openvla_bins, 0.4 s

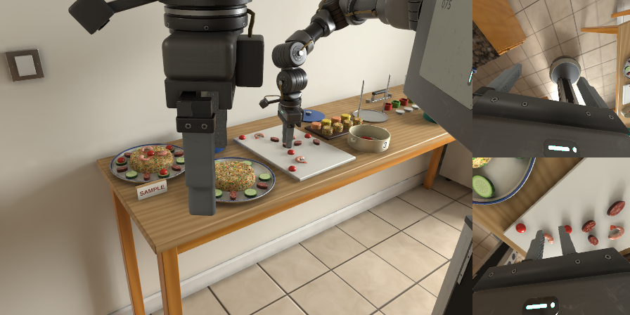R 172 -54 1242, -1 89 46, -17 -45 87, 29. L -24 5 342, -1 89 46, 5 -46 88, 110. Camera 604, 1 -89 -46

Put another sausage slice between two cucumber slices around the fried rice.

160 104 185 129 76 100 68 128 128 128 128 128 128 255
